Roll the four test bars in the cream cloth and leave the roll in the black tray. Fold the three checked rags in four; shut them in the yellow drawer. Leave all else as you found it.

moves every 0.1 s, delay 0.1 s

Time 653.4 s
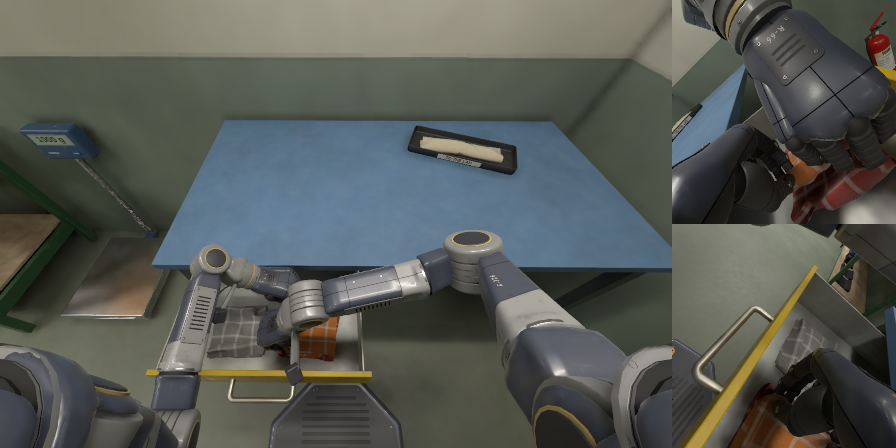C552 R470665287520598499402520500001t517541623i522557626m504557625r487552621l472553610e560599306 L470666313520598500402520501000t517456622i521441625m504443625r488447622l472445609e433632242 E500552

R490509499500500499500 L490508499500500499500
R490508499500500499500 L490508499500500498500
R491508499500500499500 L491508499
R491508499500500499500 L491507499500500499500
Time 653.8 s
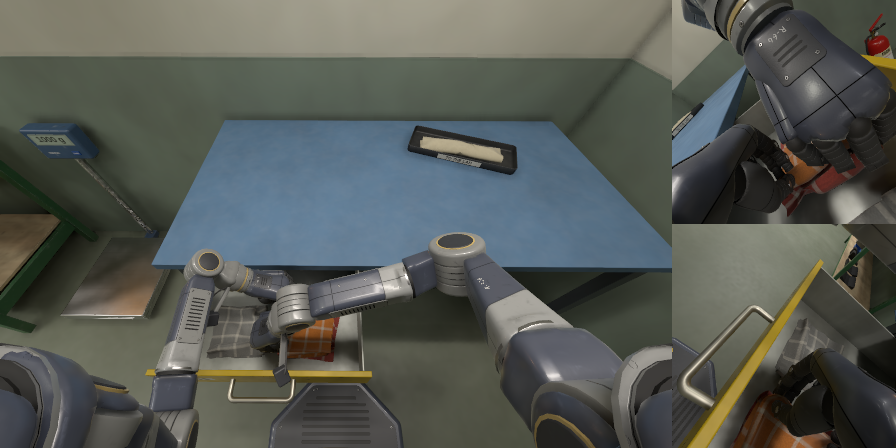C552 R466669287522597500403522500001t517541623i522557626m504557625r487552621l472553610e554600306 L466669313523597500403523501000t517456622i521441625m504443625r488447622l472445609e432632242 E500552

R491506499500500499500 L491506499
R495503499 L495504499501500499500
hold
hold
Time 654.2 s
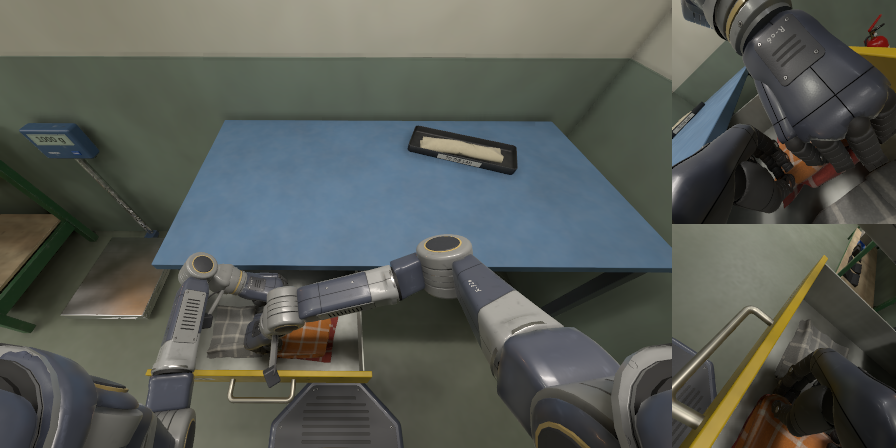C552 R462672287524597500403524500001t517541623i522557626m504557625r487552621l472553610e550601305 L463672313524597500403524501000t517456622i521441625m504443625r488447622l472445609e432632242 E500552

hold
hold
hold
R501500499 L502500500
R502500500e499497502
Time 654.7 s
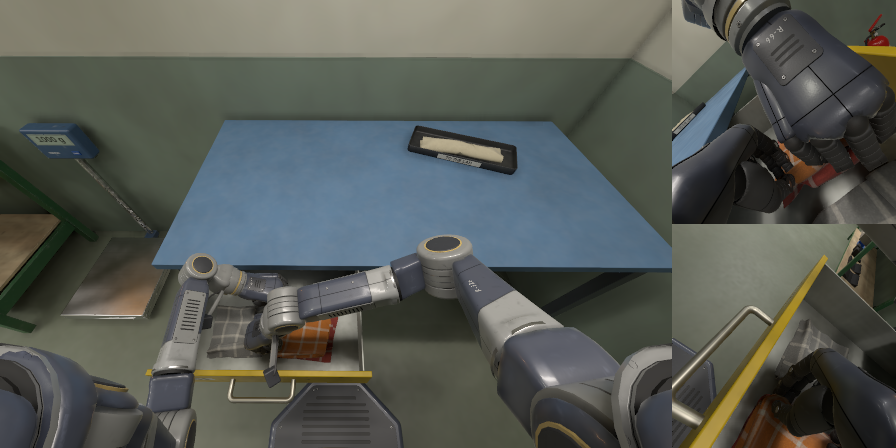C552 R462672287524597500403524500001t517541623i522557626m504557625r487552621l472553610e550601305 L463672313525597500403525501000t517456622i521441625m504443625r488447622l472445609e432632242 E500552

hold
hold
hold
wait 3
R500498499t500513495i499491497m500496498r500501500l500502500 L501498499500500501500t500492497i499509497m500503499r500499500l500498500
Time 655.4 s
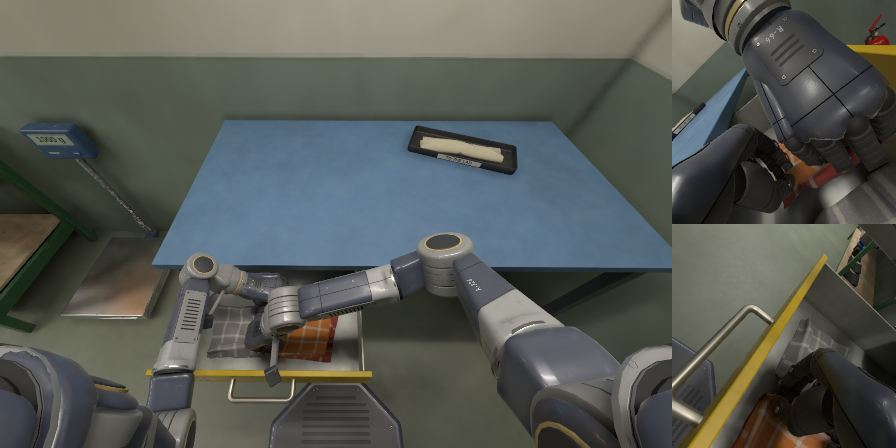C552 R463672287524597500403524500001t517541623i522557626m504557625r487552621l472553610e550600306 L463673313524597500403524501000t517456622i521441625m504443625r488447622l472445609e432632242 E500552

R500497499500500501500t499500499i499501499m500504500r500509501l499506500 L500498499500500502500t499504500i500500499m500496500r499491501l499492501
Rt499486501i499511500m500512500r501514500l499514500 L500498499t498518502i500490500m500488500r500487500l499485501
Rt499480502i500515500m500515500r501517500l499518500 Lt498522503i500486500m500487500r500483500l500484500
Ri500513500l501514500 Lt499518502m500490500r500489499
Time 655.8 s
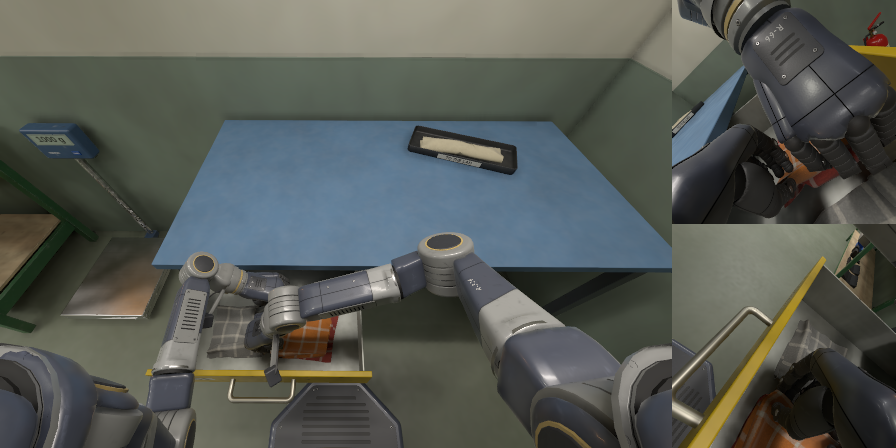C552 R462672287523597500403523500015t516534623i521563625m504564625r488563622l471563610e550600306 L463672313523597500403523501016t515466623i521436625m504435625r487437622l471434610e432632242 E500552

Rt499491500i500506500r500507500l501509499 Lr500493500l501494499
Lt500503500
hold
Rr500501500
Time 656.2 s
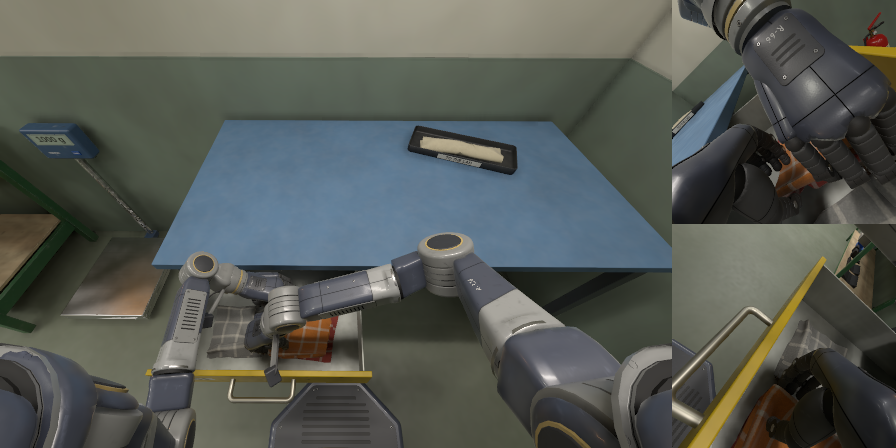C552 R462672287523597500403523500036t515522624i521573625m504573625r488572622l472575609e550600306 L463672313523597500403523501037t515479624i521427625m504428625r487427622l472426609e432632242 E500552

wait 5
R500496499501500502500t500499500 L501496499500500501500m500499500r500499500l500499500
R500491499i500501500m500501500r500501500l500501500 L501491499500500502500t500501500i500499500m500498500l500498500
R501488499500500502500 L501488499500500503500r500499500
R501487499500501503500t500498500i500502500m500502500r500502500l500502500 L500487499500500503500i500499500r500498500
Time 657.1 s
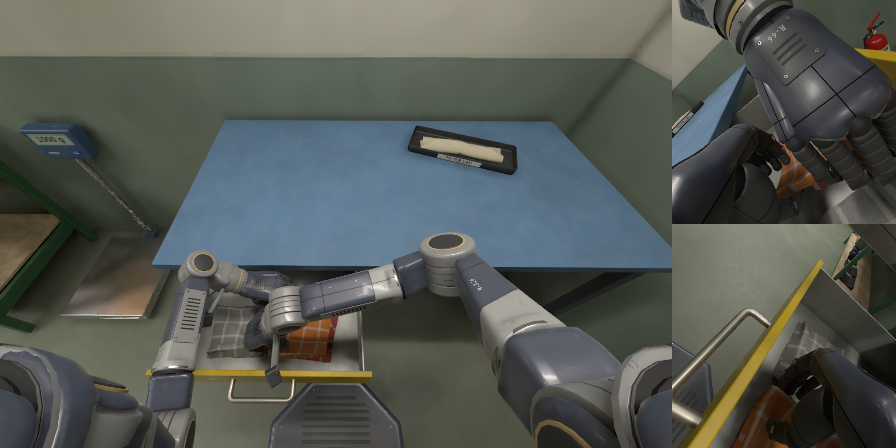C552 R462670287522598500402522500037t515521624i521573625m504573625r488573622l472575609e551600306 L463670313522598500402522501037t515479624i521427625m504427625r487427622l472425609e431631242 E500552

R501486499500501503500i500501500m500501500 L501485499500500502500t500501500i500499500
R501484499500500502500 L501484499500500502500
R501481499500499503500 L502481499500500504500
R502478499500500505500e511493504 L502478499500500505500
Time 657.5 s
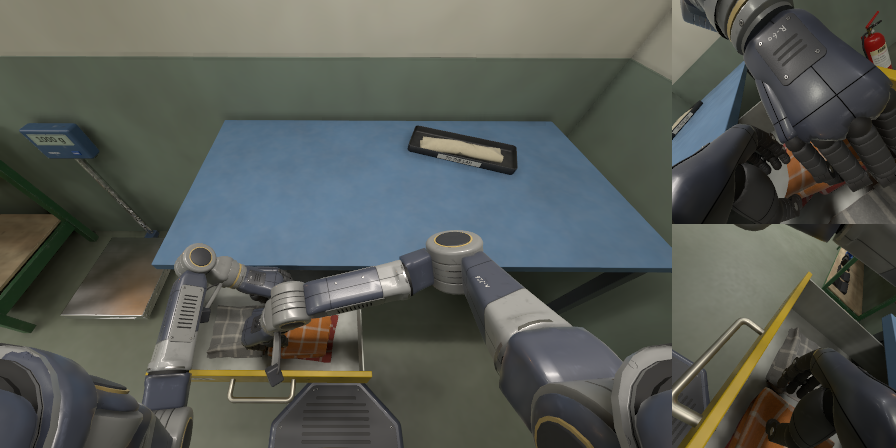C552 R462664287518598500402518501040t515519624i521574626m504574625r488575622l472577609e554599307 L463664313518598500402518501039t514480624i521426625m504426625r487425622l472424609e430631243 E500552

R503475499500500506500 L503475499500500505500
R503473499500500506500 L504472499500500506500e482494510
R503472499500500506500 L504471499500500506500e480493513
R504472499500500505500 L504472499500500505500e482493515
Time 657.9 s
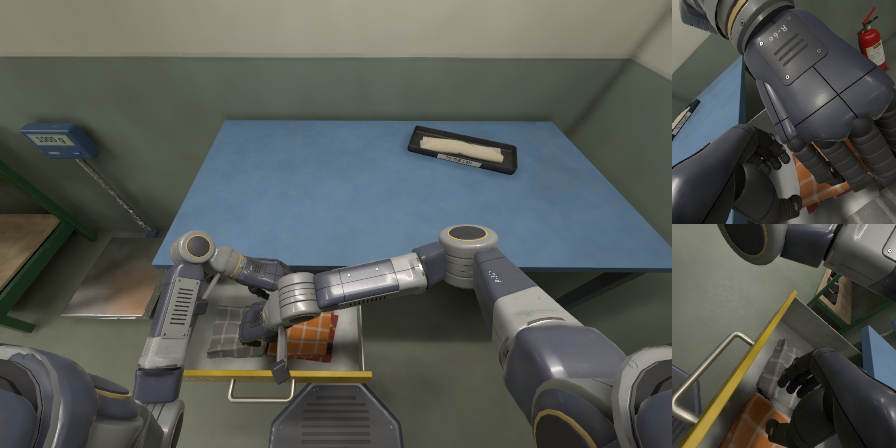C552 R463653287509600500400509501040t515519624i521574626m504574625r488575622l472577609e559596308 L463653313509600500400509501040t514480624i521426625m504426625r487425622l472424609e424629246 E500552

R504474499500500505500 L503475499500500505500
R504477500500501505500i500501500m500501500r500501500l500501500 L502478499500499505500t501499500r500501500l500501500
R508481501500504503500 L500481500500494503500t501495500i500502500m500501500
R512483503500507501500t500498500i500502500m500502500r500502500l500502500 L497484501500489501500t500498500m500502500r500502500
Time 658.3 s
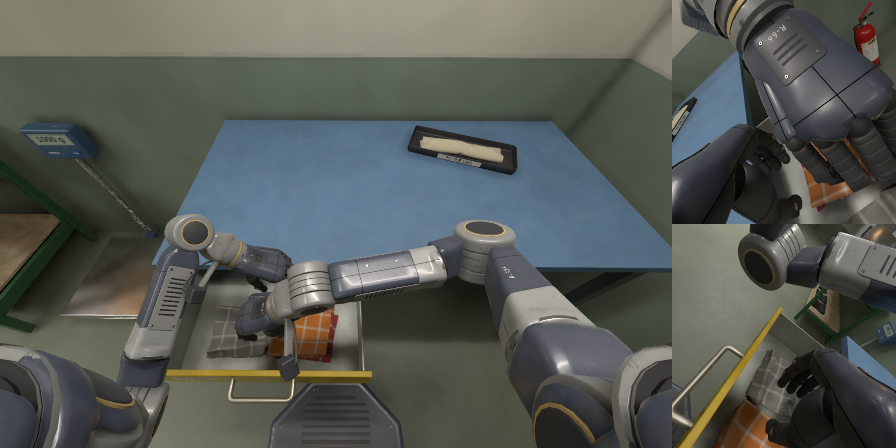C552 R464642287501600500400501501040t515519624i521574626m504574625r488575622l472577609e564594309 L464642313501600500400501500040t515480624i521426625m504426625r487425622l472424609e418626253 E500552

R518484505500509500500r500501500 L492485503500486500500t500495499i500503500l500501500
R524485507500510500500t500498501i500502500m500502500r500502500 L489486505500486500500t500501500m500502500r500502500l500502500
R529486511500510500500l500501500e530494494 L487487506500486500500t500497500m499500500
R533487513500509500500t501498500i500502500m500502500r500502500l500502500e534491492 L486488507500486500500t500501500i500501500m500502500r500502500l500502500
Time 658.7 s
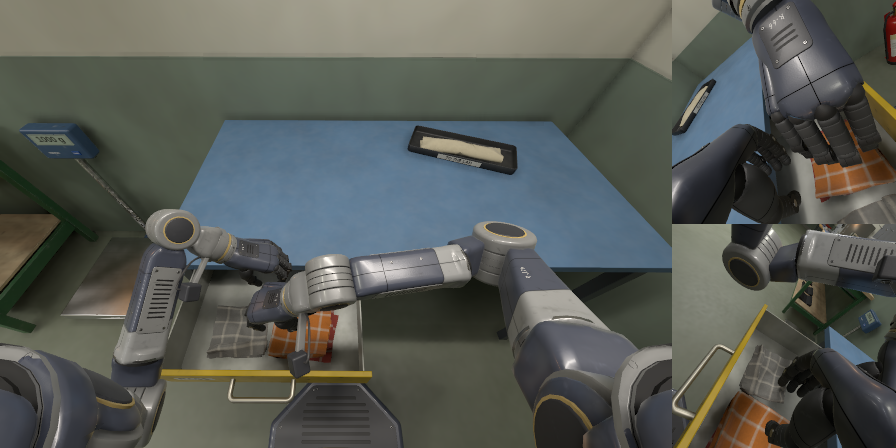C552 R471635290500600500401500514044t514517624i521576626m504577625r488577622l472579609e572594307 L461635315500600500402500481033t515476624i521429625m504428625r487427622l472425609e417626253 E500552

R536488515500509499500 L484489508500486500500t500496500i500503500m500501500
R536489515500509499500t500498500i500502500m500502500r500502500l500502500 L484490508500486501500t500500501i500502500m500502500r500502500l500502500
R534490516500510500500 L485491506500487501500t500496500i500502500
R533492516500510500500t500498500i500502500m500502500r500502500l500502500 L486493505501487500500t499500500m500502500r500502500l500502500
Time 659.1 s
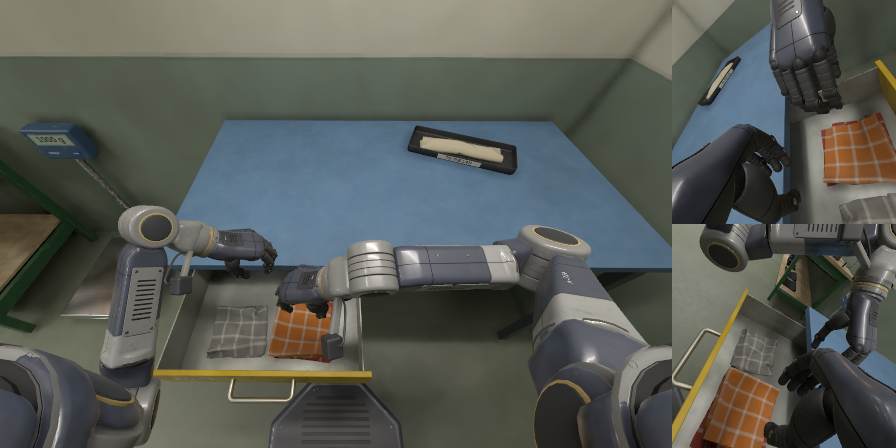C552 R486629297500600500404500529048t515515624i521578626m504579625r488579622l472581609e588591302 L454630318500600500408500460029t515474624i521431625m504430625r487429622l472427609e416625252 E500552

R532493516500511500500e530493480 L488495505501487499500t500496499i500502500m500501500
R530494516500513499500t500497500i500503500m500503500r500503500l500503500 L489496504502487499500t500501500m500502500r500502500l500502500
R529494517500514499500m500502500 L489496503502487499500t501496499m500500501
R529493519500514500500t500497500i500503500m500503500r500503500 L489496503502487498500t500500501i500501500m500502500r500502500l500502500
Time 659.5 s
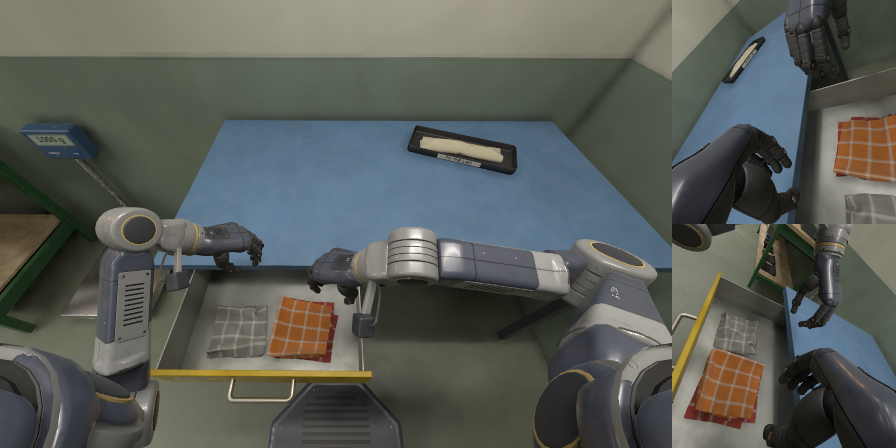C552 R500626304500600500411500545053t515513624i521581626m504581625r488581622l472584609e601589293 L448628321501600501418502443025t515472624i521433625m504431625r488431622l472429609e417626250 E500552

R530494520500513500500l500501500 L490496503502487498500t500498500i500502500m500501500
R530495521500513500500t500497500i500503500m500503500r500503500l501501501 L490496503502487499500t501492498i500505499m500503499r500502500l500502500
R530495523500514500500i500502500r500502500e516494482 L490496503502487499500t500498500i500501500m500501500r500502500
R530495523500514499500t500497500i500503500m500502500r500503500l501501500 L490497503502488498500t500494499i500502500m500502500r500503500l500502500
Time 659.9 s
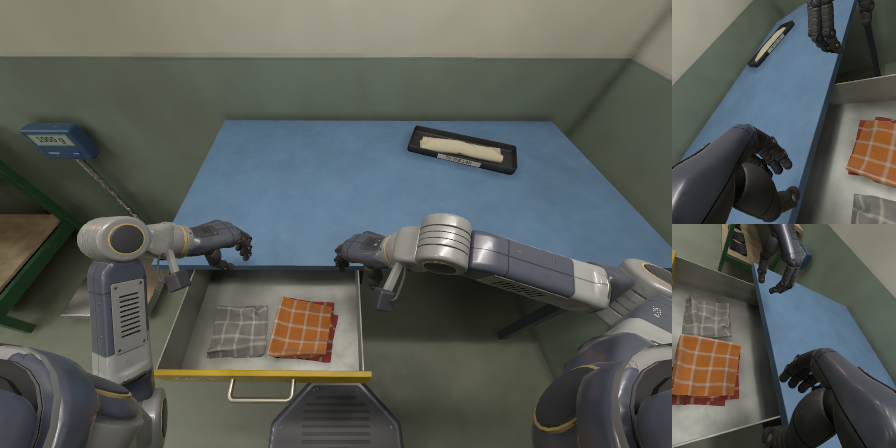C552 R513624313500600500422500563059t515510625i521584626m504584625r488584622l472586609e610588283 L443626323503600505432506427020t515469624i521436625m504433625r488433622l472431609e420628247 E500552

R530495524500514499500l500502500 L491498503502488498500t499504501i500499500m500499500r500502500
R530496526501514500500t500497500i500503500m500503500r500503500l499504499 L491498503502487499500t500497499i500503499m500502499r500502500l500503500
R531497526501514500500 L491498502502487499500t500502501i500501500m500503500
R531497527500514500500t500497500i500502500m500503500r500502500l500502499e507495490 L491498502503487499500t500499500m500501500r500502500l501502500
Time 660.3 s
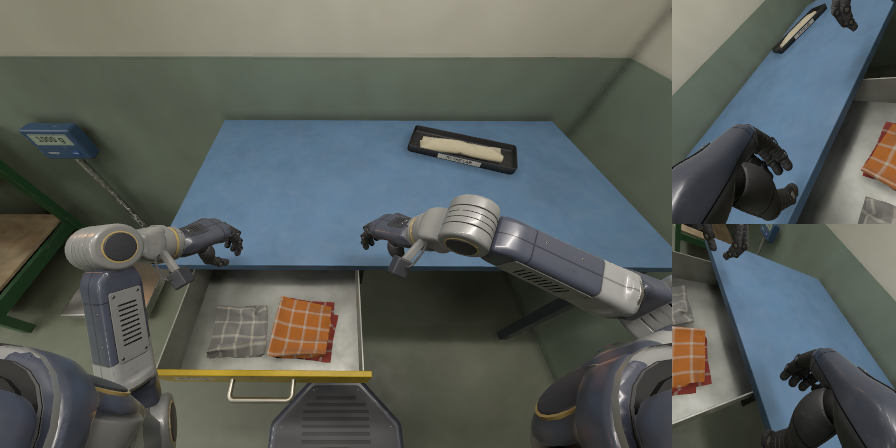C552 R527622325500600500438500578065t515507625i521587626m504586625r488587622l473589609e615585276 L439625325505600508447509416017t515468624i521437625m504434625r488436622l472434609e424630245 E500552

R531498528500514500500 L492499502503487498500t500493498i500503499m500501500
R529498527500512499500r500501500 L493499501502488498500t500501500i500499500m500499500
R518499516500507499500 L495499500501493499500t500495499i500502500m500502500
R505499504501503500500 Lt501490497i500505499m500504499
